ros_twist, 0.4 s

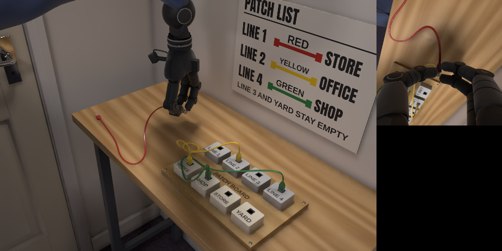R 624 -618 95, 1 -2 -100, 97 -25 1, 4, tips 0 -15 159, 15 13 160, -15 11 160. Base. Camera -202 -790 605, 82 15 -55, 19 -98 1

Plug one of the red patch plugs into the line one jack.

twist: {linear: {x: -0.056, y: -0.097, z: -0.043}, angular: {x: 0.05, y: 0.02, z: -0.83}}
gripper: {position: 0.000}
thumb: {thumb_x: 0.000, thumb_y: 0.000, thumb_z: 0.000}
index: {index_x: 0.000, index_y: 0.000, index_z: 0.000}
middle: {middle_x: 0.000, middle_y: 0.000, middle_z: 0.000}
cmd_vel: {linear: {x: 0.000, y: 0.000}, angular: {z: 0.000}}
